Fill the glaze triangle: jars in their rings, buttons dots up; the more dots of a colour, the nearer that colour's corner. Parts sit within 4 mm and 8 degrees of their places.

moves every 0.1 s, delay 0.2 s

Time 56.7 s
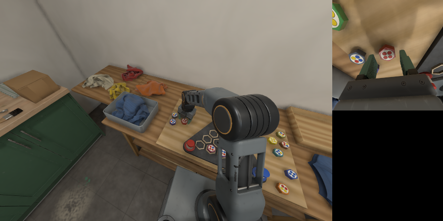C550 R531650357500600499579499438056e542552289

hold
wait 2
R500505500
R500511500
R500512500
R500509500500500500477
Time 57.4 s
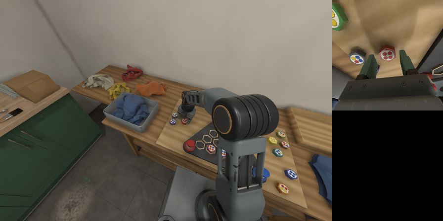C550 R531651357500600499579499438056e542553290

R500505499
R500502500
hold
R501500500
hold
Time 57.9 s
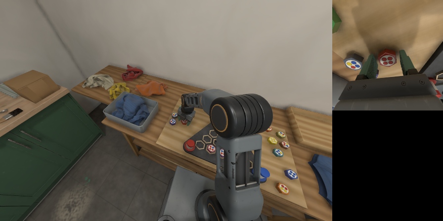C550 R531655357500600499579499438054e542554291

R500500500
hold
hold
R501493498500502500493
R503486494500504500500
R507483484501508500500
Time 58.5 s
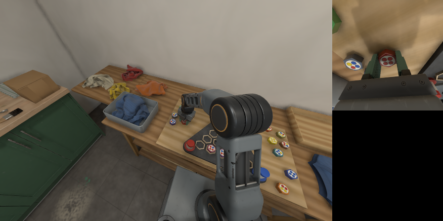C550 R531655357500600499579499438038e542553290

R510484475500513500500
R512486470500517500504
R513490469500518500500
R513492469499517500500
R513494468499517500500
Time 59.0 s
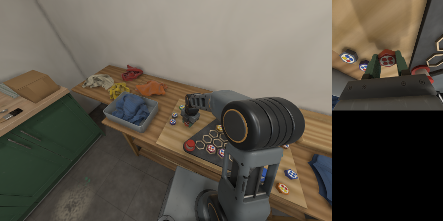C550 R536646346500600500562500422038e545545277

R513496468500517500500
R513497468500518500500
R513498469499518500500
R513501470499517499500
R512504472500515499500
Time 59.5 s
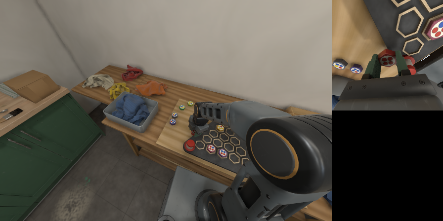C550 R543644328499600500533500406038e548539261

R509506477500512500500
R506508486500508500500
R503509494500504500500
R501506498
R500502499
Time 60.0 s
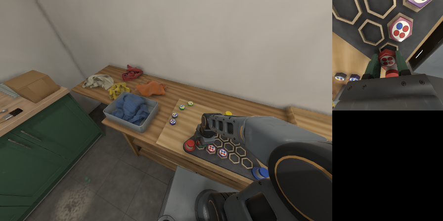C550 R548647316500600500510500401038e549538255

hold
hold
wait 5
R500501500
R500503500
R500504500
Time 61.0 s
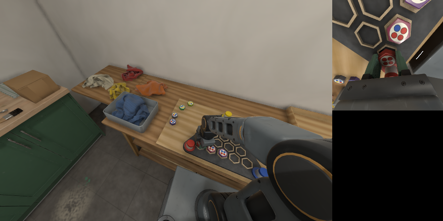C550 R548648316500600500510500401038e549538256

R500505500
R501505500
R501505500
R500504499
hold
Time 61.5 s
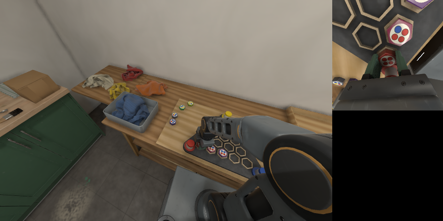C550 R548651316500600500510500401038e549539258

R500500500500500500511
hold
hold
hold
hold
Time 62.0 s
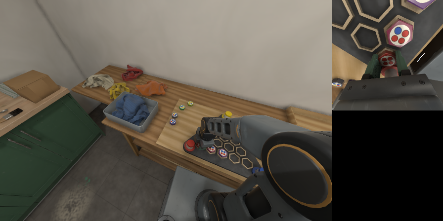C550 R548651315500600500510500401044e549539258

hold
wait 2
R500492500
R499483503500499500500
R496476515500495500500
R493472530500490500500
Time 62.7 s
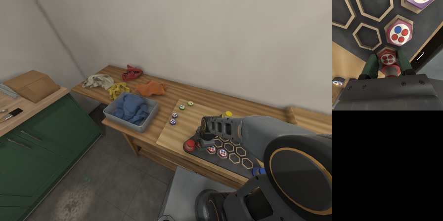C550 R548648316500600500511500401049e549538256

R490477541499486500500
R488485547499484500507
R487493551500483500500
R487497552501483500500
R488500552501483500500
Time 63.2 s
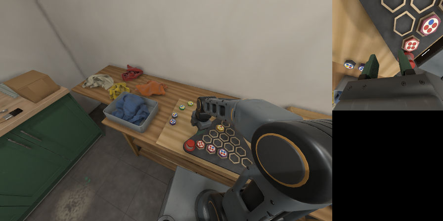C550 R542637338500600499536499407049e548541268

R488503552500482501500
R487506552500482501500
R487508551501483500500
R487511551501483500500
R488514549500484500500
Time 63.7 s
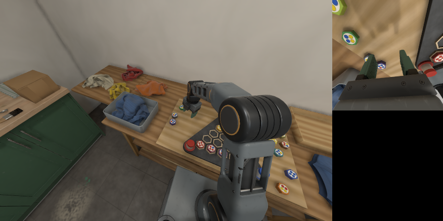C550 R535639367500600499565500424056e544553291

R490518543500486500500
R492520534501488500500
R495517521501492501500
R498513510
R500507504501499500500
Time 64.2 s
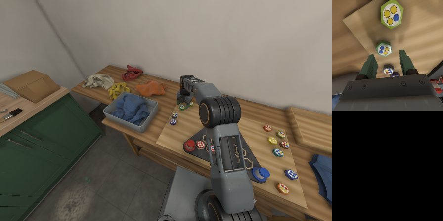C550 R530648388500600499582499442056e541571308

hold
hold
hold
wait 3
R500506499
R499511499500501500500
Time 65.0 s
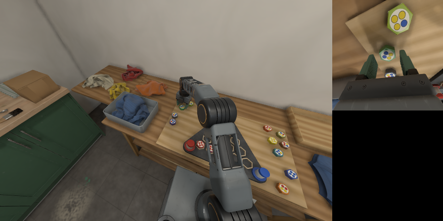C550 R530650389500600500582500443056e541573309

R499512500
R500509500500500500476
R501505500
R500502500
R500501500
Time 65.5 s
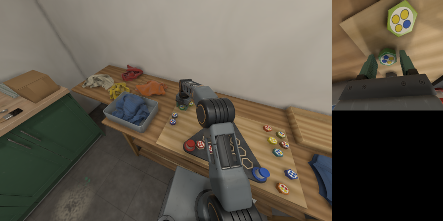C550 R530654389500600500582500443056e541574310

hold
hold
hold
hold
R500500500500500500492
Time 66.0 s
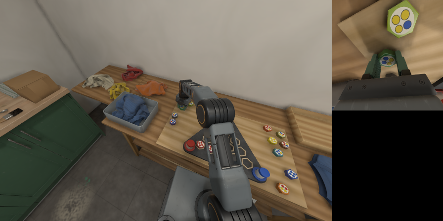C550 R530655389500600500582500442038e541575311

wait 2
R504496497
R509492491500499500500
R521489480500498500500
R531489470500498500500
R537489465500497500500
R538489463499497500500
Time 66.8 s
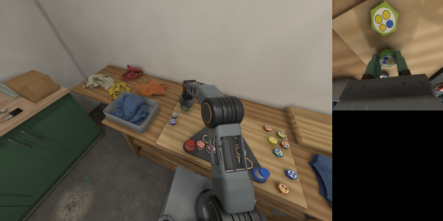C550 R539651380500600500583500444038e545565304

R539490462499497500500
R540491461500497500500
R540492462500497500500
R539493462499497500500
R539493462499497500500
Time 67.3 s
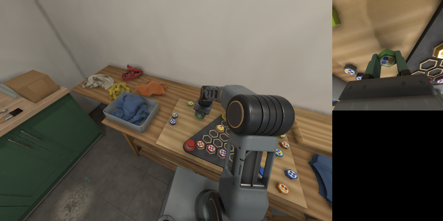C550 R560646359500600501586501449038e554551288

R540493462500497499500
R540495462499497499500
R540496462499497500500
R540498462500497500500
R539500462500497500500
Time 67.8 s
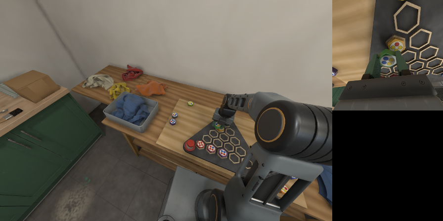C550 R582643338500600500589500454038e559544273

R536504466499497500500
R531508472499497499500
R520511482
R509511492
R503507498
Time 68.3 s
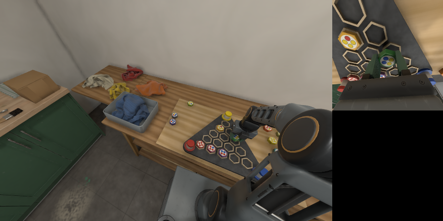C550 R599646321500600500591500459038e563542267

hold
R500500500
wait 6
R500501500
R500503500
R500505500
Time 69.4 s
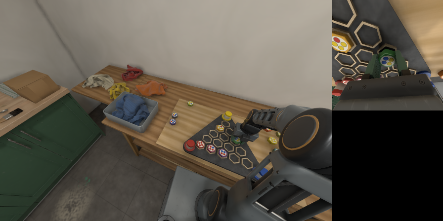C550 R600648321500600500591500459038e564543267

R500505500
R500505500
R500505500
R500504500
hold
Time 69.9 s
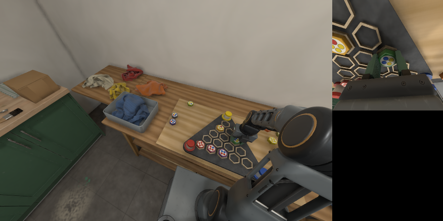C550 R600651321500600500591500459038e566543269

R500500500500500500511
hold
hold
hold
hold
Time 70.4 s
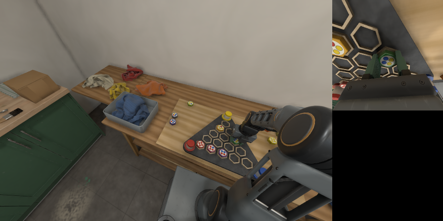C550 R600651321500600500591500459044e566543269

hold
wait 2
R501492500
R504484499
R518479495500502500500
R533479490500505501500
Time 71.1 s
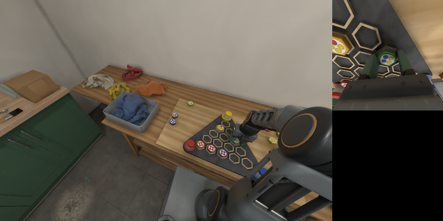C550 R600648321500600500591499459049e565543267

R544485487500506501500
R550493485500506500507
R552499485500506499500
R552503485500507499500
R552506485500507500500
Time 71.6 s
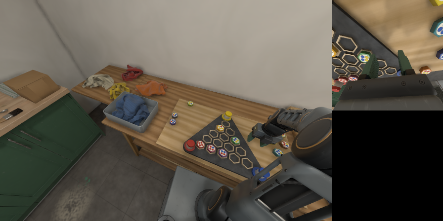C550 R624641313500600500586500450049e573544266

R550509486500506500500
R545513487499506499500
R538515489499505499500
R525514493500503499500
R513511496
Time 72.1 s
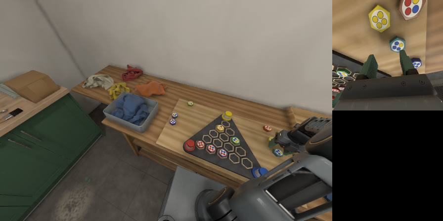C550 R650646306499600499580500440056e589552268

R504506499500501500500
hold
hold
R500500500
hold
hold
